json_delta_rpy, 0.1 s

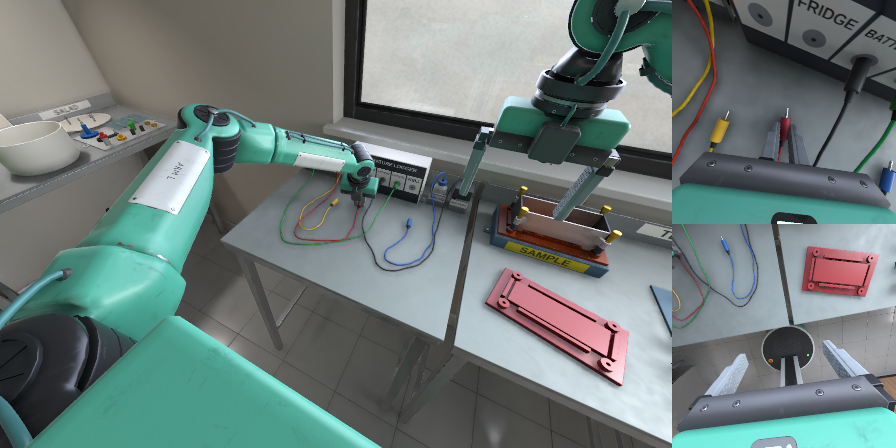R 499 -45 1207, 0 0 -100, 0 -100 0, 110. L 776 288 877, 33 6 -94, 20 -98 1, 13. Camera 130 39 1427, 64 34 -69, 47 -89 0

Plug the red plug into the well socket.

{"left": {"position": {"x": 0.5, "y": -0.7, "z": 12.6}, "rotation": {"roll": 0.1, "pitch": -0.2, "yaw": -0.8}, "grip": 0.00}}
